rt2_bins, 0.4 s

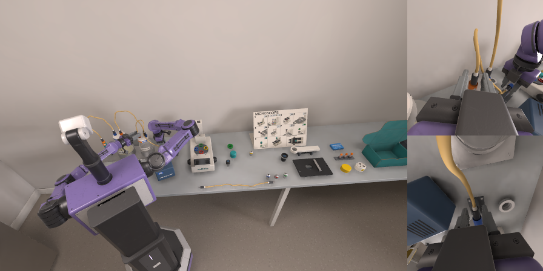R 431 -408 102, -8 -12 -99, 85 -52 0, 31. L 558 -266 210, 31 -94 -14, -95 -32 0, 31. Base. Camera -663 -127 1185, 63 -37 -68, -55 -83 -6

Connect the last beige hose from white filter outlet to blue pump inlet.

0 126 132 156 128 128 132 170 112 158 139 135 132 129 170 128 128 128
